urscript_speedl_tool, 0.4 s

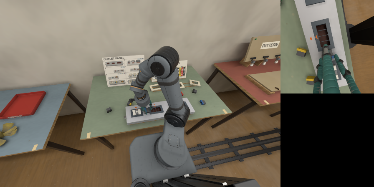R 58 681 380, 25 97 5, 63 -13 -77, 53. Base. Camera 761, 0 78 63, 100 0 0

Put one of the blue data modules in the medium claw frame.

speedl(in_tool([0.049, 0.027, -0.017, -0.06, 0.10, 0.00]), a=5)
rq_move(154)
set_base([0.000, 0.000, 0.000])
